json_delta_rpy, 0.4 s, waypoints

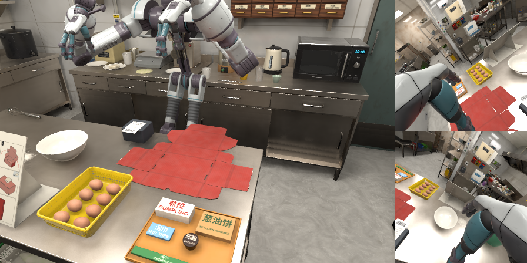R 679 -142 1224, 1 0 -100, 100 0 1, 119, tips 21 -14 152, 30 130 154, 6 130 155. L 696 361 1278, 1 0 -100, -100 0 -1, 119, tips 21 14 152, 30 -130 154, 6 -130 154. Base. Camera 1550 870 1464, -79 -37 -49, -42 91 -2

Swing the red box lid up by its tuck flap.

{"right": {"position": {"x": 0.0, "y": 0.0, "z": -4.0}, "rotation": {"roll": -0.1, "pitch": 0.5, "yaw": 0.0}}, "left": {"position": {"x": 0.0, "y": 0.0, "z": -4.0}, "rotation": {"roll": -0.1, "pitch": 0.5, "yaw": 0.0}}, "base": {"forward": -0.1, "left": 0.0, "turn_left": 0.0}}
